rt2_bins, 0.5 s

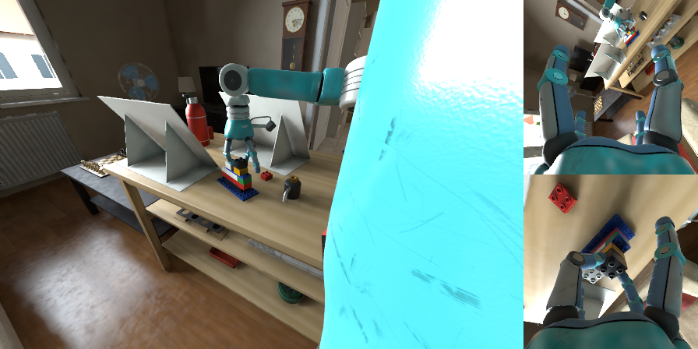R 416 -456 110, 0 2 -100, 30 95 2, 25, tips 0 -17 122, 77 0 122, 0 21 122, -76 0 121. L 420 310 407, 13 -96 -26, -96 -7 -26, 126, tips 0 73 123, 73 0 123, 0 -73 123, -73 0 123. Base. Head -60 30. Camera 122 -78 340, 44 -75 -50, -86 -51 0

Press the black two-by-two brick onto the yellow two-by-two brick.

0 127 127 128 128 128 128 235 128 128 128 128 128 128 128 128 128 128 128 128 128 128 128 128 128 128 0 128 128 128 128 128 128 128 128 128 128 128 128 128 128 128 128 128
